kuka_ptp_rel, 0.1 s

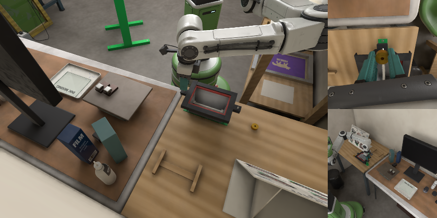R joints 12 103 94 104 -101 -82 -168, 512 -398 154, 0 0 -100, -80 60 0, 26. Torso joints 312. Base. Camera 957 -636 692, -55 18 -81, 35 94 -3

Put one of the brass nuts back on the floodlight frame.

PTP_REL {A1 0.05, A2 -0.47, A3 0.36, A4 0.03, A5 0.54, A6 0.25, A7 -0.08}
GRIP(0.0)
